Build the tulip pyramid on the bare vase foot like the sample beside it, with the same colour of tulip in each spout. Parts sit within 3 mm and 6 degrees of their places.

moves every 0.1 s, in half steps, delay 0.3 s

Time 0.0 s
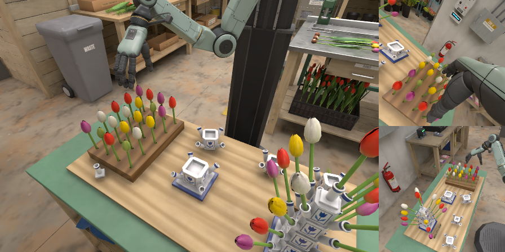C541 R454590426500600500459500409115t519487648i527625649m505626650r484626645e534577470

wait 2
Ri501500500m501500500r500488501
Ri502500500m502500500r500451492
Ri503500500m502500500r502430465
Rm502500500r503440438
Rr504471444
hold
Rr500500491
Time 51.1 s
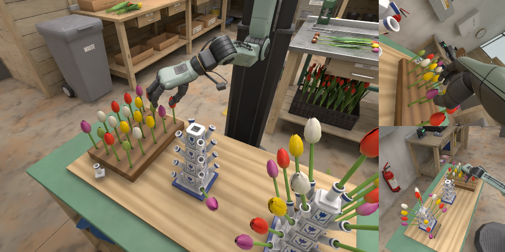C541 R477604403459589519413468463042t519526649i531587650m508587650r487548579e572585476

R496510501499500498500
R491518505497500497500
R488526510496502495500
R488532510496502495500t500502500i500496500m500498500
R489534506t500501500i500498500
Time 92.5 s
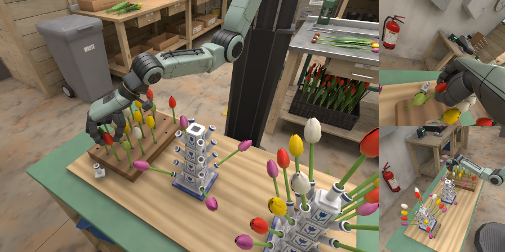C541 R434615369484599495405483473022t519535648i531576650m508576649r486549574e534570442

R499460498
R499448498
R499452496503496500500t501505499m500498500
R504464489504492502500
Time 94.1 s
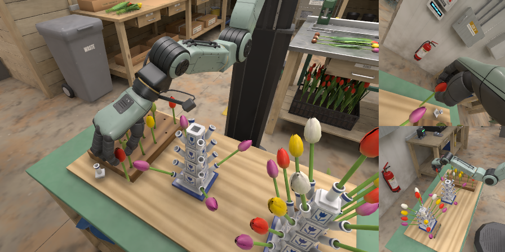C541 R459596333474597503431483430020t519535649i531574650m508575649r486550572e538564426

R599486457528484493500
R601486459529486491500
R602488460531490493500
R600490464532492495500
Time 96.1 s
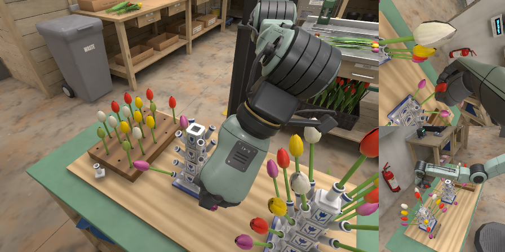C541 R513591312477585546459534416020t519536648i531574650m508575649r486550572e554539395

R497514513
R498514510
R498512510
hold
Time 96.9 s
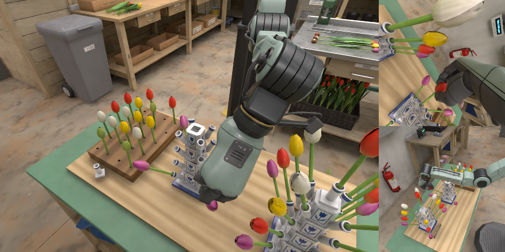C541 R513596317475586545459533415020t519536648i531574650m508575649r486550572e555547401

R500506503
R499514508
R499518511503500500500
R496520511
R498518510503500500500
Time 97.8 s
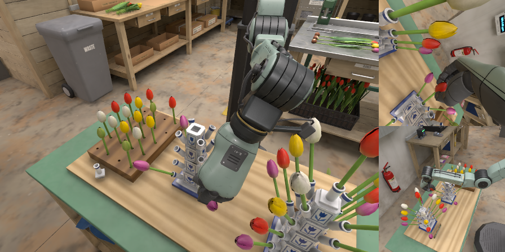C541 R513601320475585547459535416020t519536648i531574650m508575649r486550572e555549403

Rt500499500i500501500m500501500
hold
Rt500499500i500501500m500501500
Rt500499500i500502500m500502500
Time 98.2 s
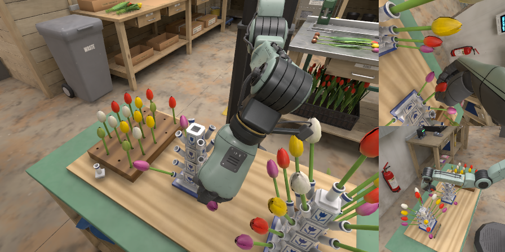C541 R513603320475584547459535416020t519535649i531574650m508575650r486550572e555550403

Rt500497500i500503500m500503500
Rt500495500i500506500m500505500r500499502
Rt500496500r500499505
Rt500499500r500499506
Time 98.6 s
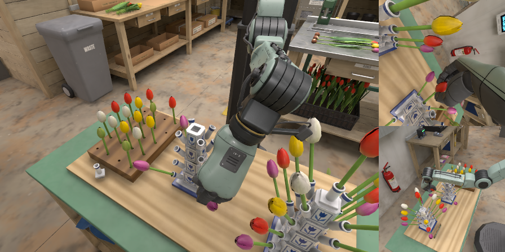C541 R512603321475584547459535416024t519534649i531576650m508577650r486550572e555550403

Rr500500505
Rr500500503
Rr500500502
hold
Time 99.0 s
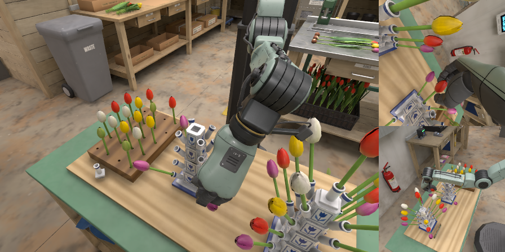C541 R512603321475584547459535416032t519530649i531582650m508581650r486548577e555550403

hold
R502490493t500497500i500503500m500504500
R506480485t500495500i500505500m500505500
R509468477m500505500
R510460471
R500460482496502498500
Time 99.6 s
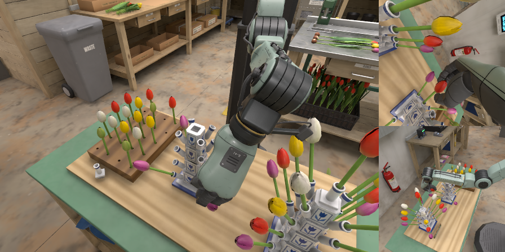C541 R513602320475584547459535416033t519530649i531582650m508582650r486548580e555550403

R487466500490504498500
R471462524486508499500
R458454540482510497500
R456454554481510495500
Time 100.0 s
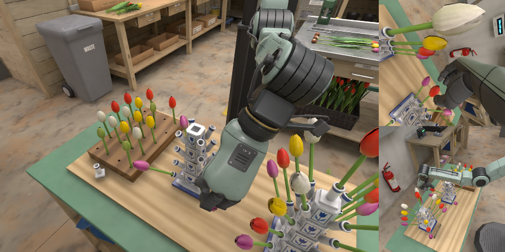C541 R514594315475585547458534416042t519526649i531587650m508587650r486548580e555544398

R460462564482510497500
R463470572483508496500
R466480582482508494500
R469490595481508492500
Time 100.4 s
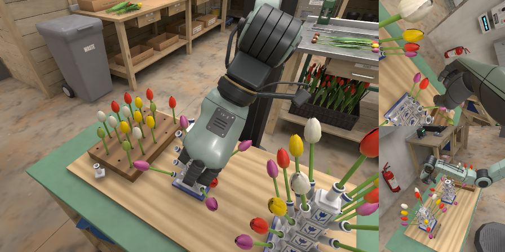C541 R506585322480591536453524415042t519526649i531587650m508587650r486548580e551553407

R474502604482506491500
R478510609484504493500
R484520609485504494500
R487526610486502493500
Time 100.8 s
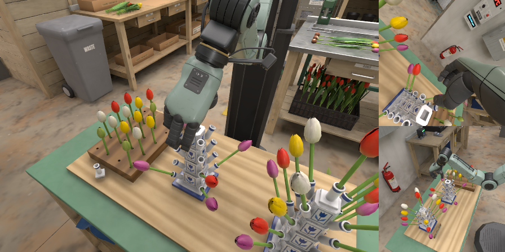C541 R499581339486596523449512415042t519526649i531587650m508587650r486548580e548565422

R487530607488502495500
R486532605489502496500
R484534606489500496500
R483534605487500497500
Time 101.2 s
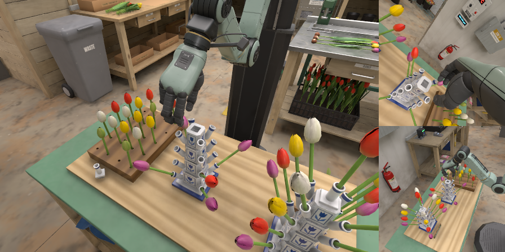C541 R495584363491599510448504415042t519526649i531587650m508587650r486548580e550576443

R481536603489502499500
R481534603490502500500
R479532600490502500500
R476532597491502502500
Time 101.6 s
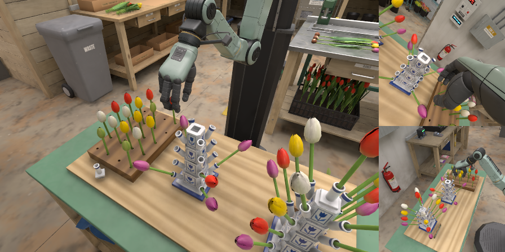C541 R492591386493600500447496415042t519526649i531587650m508587650r486548580e559583464

R474530588491504502500
R477526576491504502500
R482518554493502501500
R489512530496502501500
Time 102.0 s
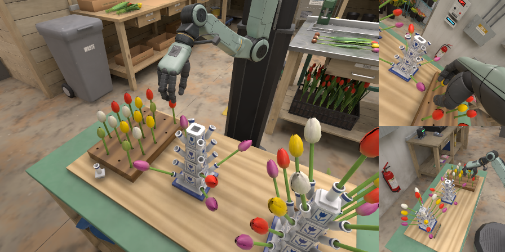C541 R487598408493599491447489416042t519526649i531587650m508587650r486548580e570585476

R495508512497502500500
R498504504
hold
hold
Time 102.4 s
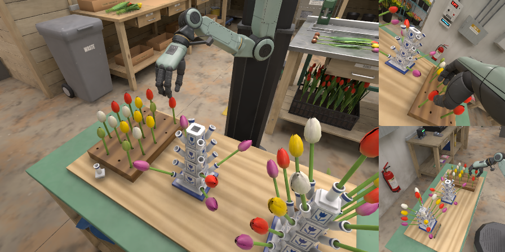C541 R483602420492598485445483418042t519526649i531587650m508587650r486548580e576585479

hold
R500508500
R497520500t501503500i500497500m500499500
R497532500t501505500i500495500m500495500
R497538497
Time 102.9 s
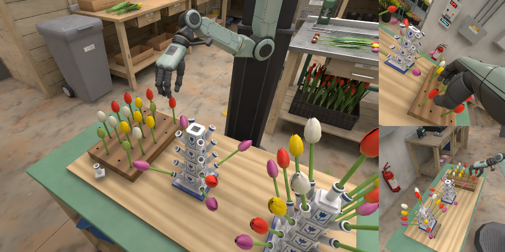C541 R483603420492598484444482419042t519526649i531587650m508587650r486548580e576585479

R497536497t500501500i499498500m500500501
R499532498t500505499i499497499m500499499r500500498
R500526500t500501500i499500500m500499500r500500501
R502518499r500500501
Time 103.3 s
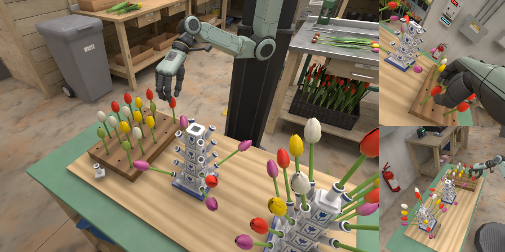C541 R482609420492598484444483419034t520530649i531582650m508583650r486548580e578585479

Ri500501500r500500501
R500502500t500499500
hold
Rt500503500i501496500m500497500
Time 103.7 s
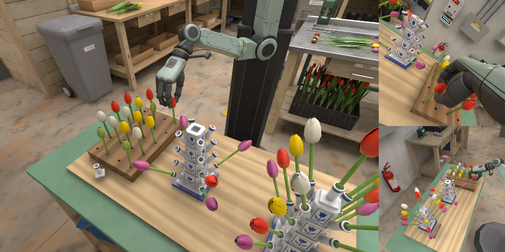C541 R482615420492598484444483419031t520532648i530581650m508582650r486548580e579584480

Rt500504500m500495500
Rt500504500i500496500m500495500
Rt500504500i500495500m500495500
Rt500499500m500495500
Ri500501500m500495500
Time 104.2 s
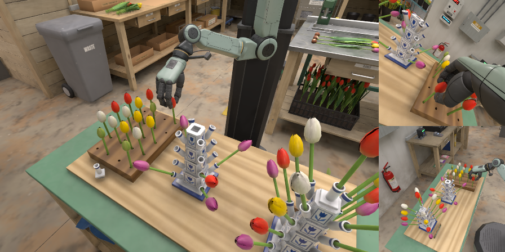C541 R482615420492598484444482419027t520533648i531579650m508580650r486548580e579584480

Rt500503499i499499499m500499499
Rt501508498i499498499r500500497
Rt500506499i500498500r500500496
hold
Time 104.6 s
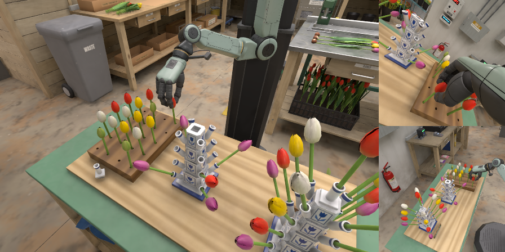C541 R482615420492598484444482419023t519533649i531576650m508574650r486548580e579584480

Rt500503500r500500497
Rr500501497
Ri499497499m500498499
R500494500
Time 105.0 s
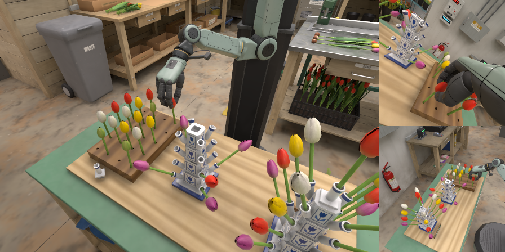C541 R482615420492598484444483419022t520535648i531576650m508576650r486548576e579584480

R499484498
R499470498t500504499m500498500
R499456498r500500499
R497450497
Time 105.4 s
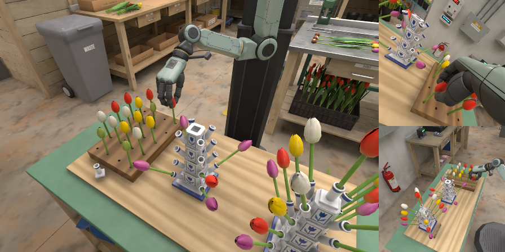C541 R482615420492598484444483419021t520535649i531576650m508575649r486549573e579584480

R496456495502502499500
R492468481502504493500
R488476458505508488500
R483480432507512484500t500505499r500501499
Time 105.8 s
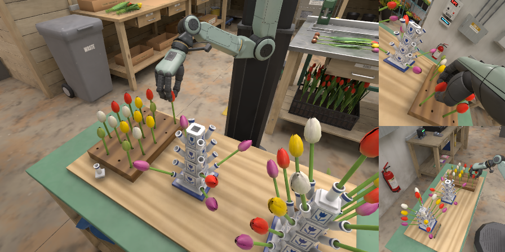C541 R482606419492598484444482419021t520535649i530575650m508575650r486549573e576585479

R476482411508514481500
R471484399511514478500
R470484395512514477500i500497499
R469486399512512477500
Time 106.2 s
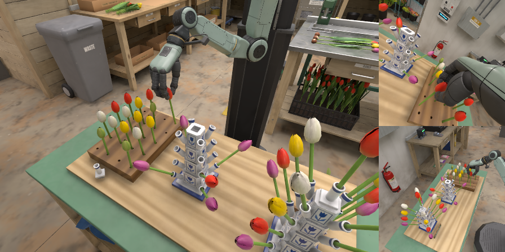C541 R480600411499599488438490422021t519536649i530575650m508575650r486550572e566584475

R467488406515510477500
R466488411515510477500
R466484411511510478500
R466482414508508478500
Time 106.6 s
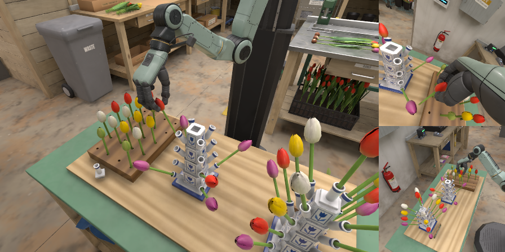C541 R474597389516599497431509429020t519536648i531575649m508575650r486550572e545579458

R467480416506508479500
R468480417504510483500
R472480419501510486500
R475480425500510487500
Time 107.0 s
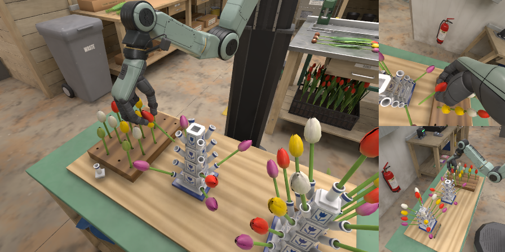C541 R467594369534594506429530436020t519536648i531575649m508575650r486550572e527566440

R483486444500510490500
R493494469501508494500
R497500490499504498500
R497502497497502500500
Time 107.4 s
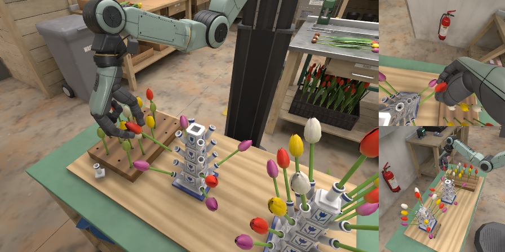C541 R462589351547588506430541442020t519536648i531575649m508575650r486550572e515549425

hold
hold
R500500500500500500500
Rt502505499m500498499
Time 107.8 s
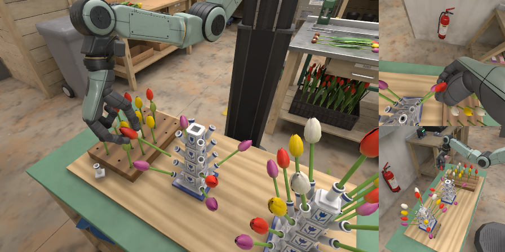C541 R461589347550587505429544445020t519536648i531575649m508575650r486550572e513544422

hold
hold
R503506497
R506512495501498502500
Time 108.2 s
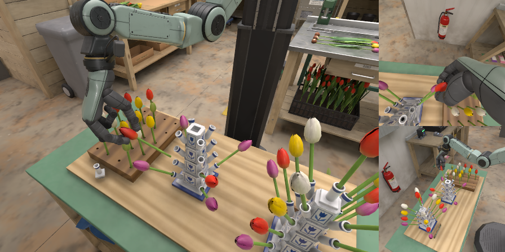C541 R461589347550586504429544445020t519536649i531575649m508575650r486550572e513544422

R506516492504498502500
R508516491504498502500
R509514495501498502500
R510514500
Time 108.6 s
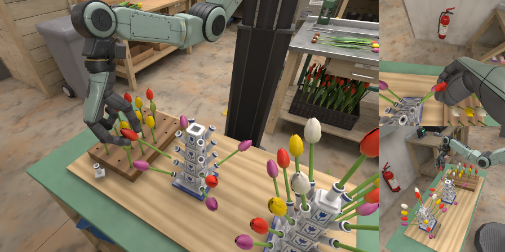C541 R462590346550587505429544444020t520536649i531575649m508574649r486550572e514544422

R510512502
R511512504t499505499i500498500m500499500
R510512502
R508510501
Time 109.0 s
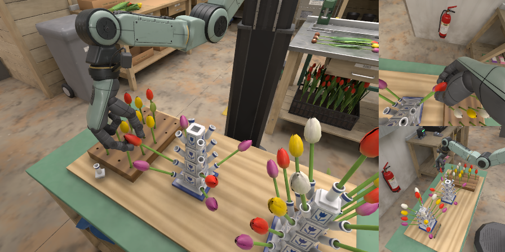C541 R463593345549587507429544444020t521536649i531575649m508574649r486550572e515545421

hold
hold
R501500502
hold
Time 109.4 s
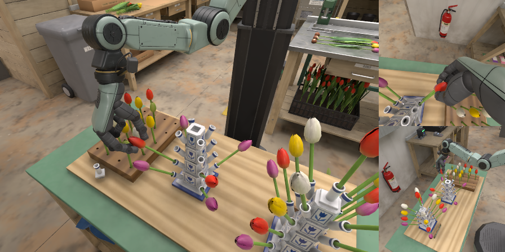C541 R465596346549587507429544444020t520536649i531575650m508575650r486550572e517547422

hold
R503506500
R507514502502500499500
R510518502500500497500
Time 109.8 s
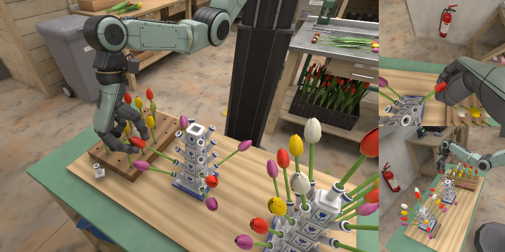C541 R466596346549587507429544444020t519536649i531575650m508575650r486550572e517548423

R511520501500500497500
R511518504500500497500
R510516502500500497500
R507512502
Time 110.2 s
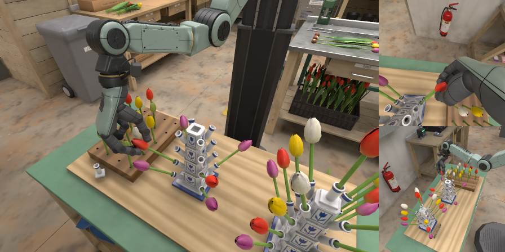C541 R467599346550586507430545445020t519536649i531575650m508575650r486550572e518549423

R506508501t501504499
Rt500501500i500499500m500499500
Rt500499500i500501500m500501500
hold
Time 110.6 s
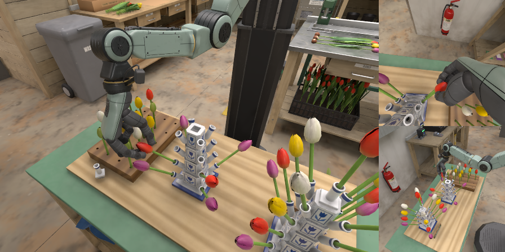C541 R469602347551586508431546445020t519536649i531575650m508575650r486550572e519550424

Rt500499500i500501500m500501500
Rt500499500i500501500m500502500
Rt500497500i500504500m500503500
Rt500494500i500506500m500506500r500499502
Rt500496500r500499505
Rr500499506
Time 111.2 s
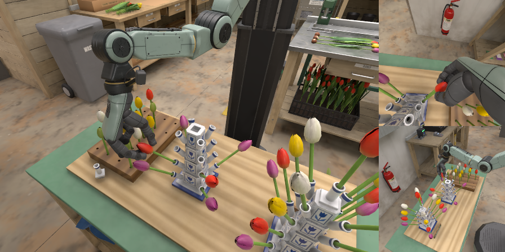C541 R469603347551586508431546445023t519535649i531577650m508577650r486550572e519550424

Rr500499505
Rr500499503
hold
Rr500500501
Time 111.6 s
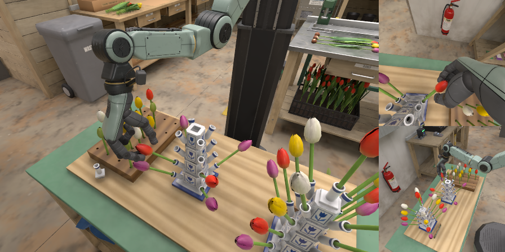C541 R469603347551586508431546445033t519530649i531582650m508582650r486549576e519550424

hold
Rt500498500i499501500m500501500r500500501
R494492499t500496500i499504500m500504500
R486482499
R475470495i500503500
R469462494
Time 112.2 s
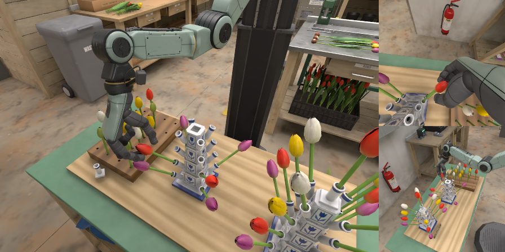C541 R469603347551586508431546445035t519529649i531583650m508583650r486548580e519550424

R473468502500502503500
R479482515501504507500
R479490541503508513500
R475492564502510519500
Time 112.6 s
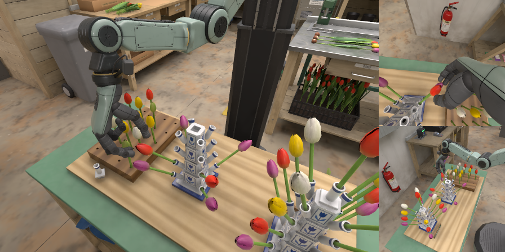C541 R464596346551586507431546445041t519526649i530587650m508586650r486548580e515545422

R474494581502512522500
R477494592502514522500
R488494598502514522500
R499496602502514522500
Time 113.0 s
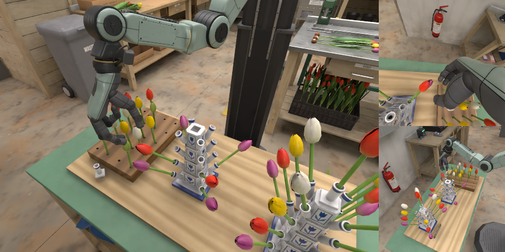C541 R458594356541591505422538450041t519526649i530587650m508586650r486548580e517551427

R507500606502514519500
R515502607501512517500
R518504607501510514500
R517510605502508512500
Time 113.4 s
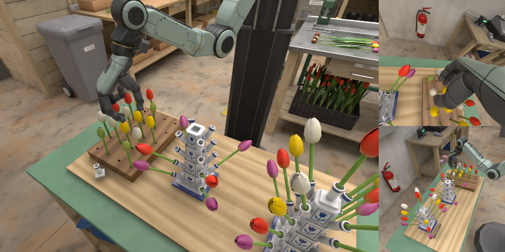C541 R455593378526597502412524460041t519526649i530587650m508586650r486548580e525564440

R512516606502506509500
R508518605504506507500
R504522603504506507500
R500526601502504509500
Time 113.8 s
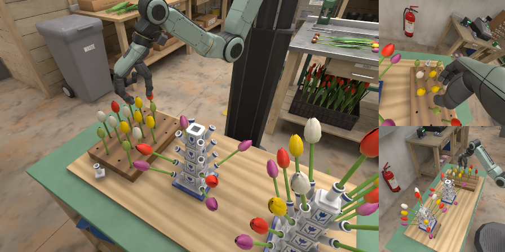C541 R458594401515599500407514466041t519526649i530587650m508586650r486548580e537575454

R497526591502504509500
R494522578504504507500
R495518553502504506500
R496512527501502504500
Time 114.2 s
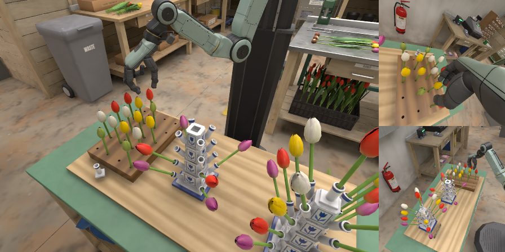C541 R458599423509600500405508470041t519526649i530587650m508586650r486548580e548581466

R499508511503502503500
hold
R500502500
hold
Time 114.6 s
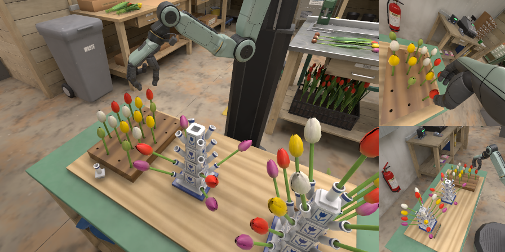C541 R457603433505600501404505472041t519526649i530587650m508586650r486548580e554583471

hold
R498508501
R498518501
R500530503
R500538503t500502500i500498500m500498500
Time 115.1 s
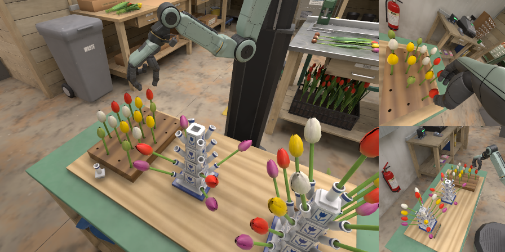C541 R456603434504600502404504473041t519526649i530587650m508586650r486548580e554583471

R498538501t500501500m500499500
R500532500t501505499i500498499m500498499r500500499
R503524500t500501500i500498500m500498500r500501500
R503518500i500499500m500499500r500501500
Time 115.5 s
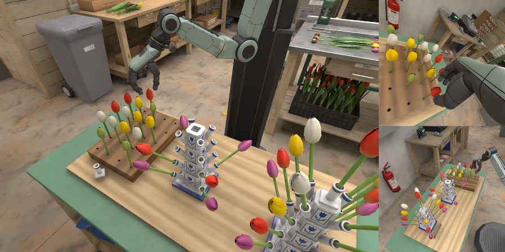C541 R456609434504600502404505473041t519526649i530586650m508586650r486548580e557583472

Rt500503500i500498500m500498500r500500499
R500502500t500500501i500499500r500499500
Rt500501500m500499500
Rt500504500i500498500m500497500r500500498
